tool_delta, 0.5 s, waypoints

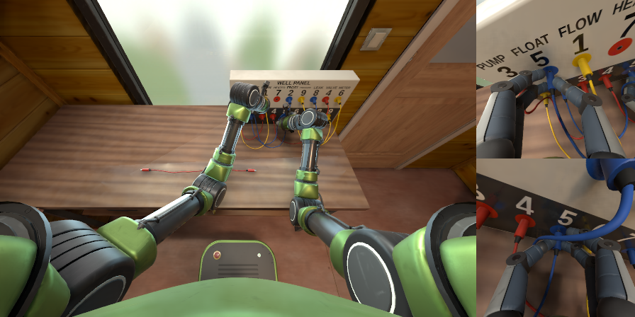R 237 568 627, 8 55 83, 91 -38 16, 9, tips 0 -7 146, 12 24 147, -12 13 148. L 77 464 624, -3 55 83, 90 38 -22, 7, tips 0 4 145, 12 -24 146, -12 -17 148. Base. Head 0 56. Camera 639, 0 83 56, 100 0 0

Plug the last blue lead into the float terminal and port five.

R501500502500500500516t500483499i500493500m500504498 L500500502500500500507t500504500i500496500m500496500 B500500500
